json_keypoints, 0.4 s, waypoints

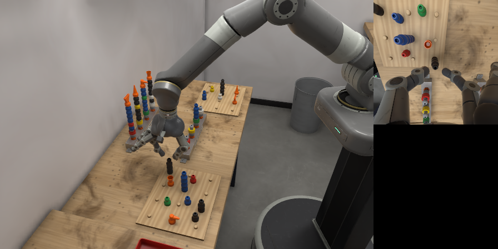R 693 -52 101, 5 -2 -100, 91 -40 5, 30, tips 0 -28 176, 30 124 157, 0 25 178, -30 125 157. Base. Camera 708 776 840, -8 -80 -60, -99 12 -2
{"arm": {"points": [687.6, -50.1, 220.6, 670.3, -42.5, 99.5, 715.7, -62.4, 102.0], "thumb": [0.0, -27.6, 176.0], "index": [30.3, 124.2, 157.3], "middle": [0.0, 25.3, 178.1], "ring": [-30.3, 124.7, 156.7]}, "base": [0.0, 0.0, 0.000]}

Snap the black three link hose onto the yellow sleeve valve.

{"arm": {"points": [687.5, -50.9, 188.3, 670.2, -43.2, 67.2, 716.0, -63.2, 69.7], "thumb": [0.0, -28.2, 176.0], "index": [30.3, 123.7, 157.7], "middle": [0.0, 25.9, 178.1], "ring": [-30.3, 123.9, 157.5]}}
